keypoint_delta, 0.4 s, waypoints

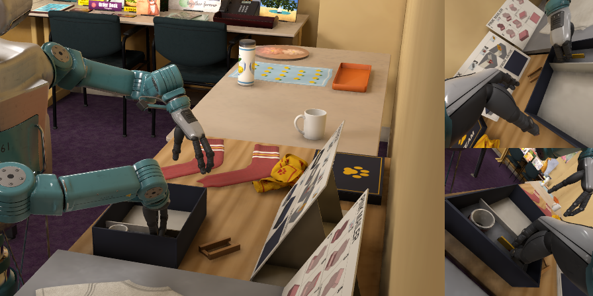R -136 803 1418, 2 100 2, 16 -2 99, 1, tips 16 37 125, 21 54 125, 5 53 126. L -66 703 1620, 0 100 0, -71 0 70, 96, tips 15 9 124, 22 -103 125, 4 -103 125. Base. Camera 865, 1 38 93, 100 -2 0

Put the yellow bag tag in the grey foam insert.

R500500500499501492501500507t500496500i500505500m500506500 Lt500500500i500501500m500499500 B500500500
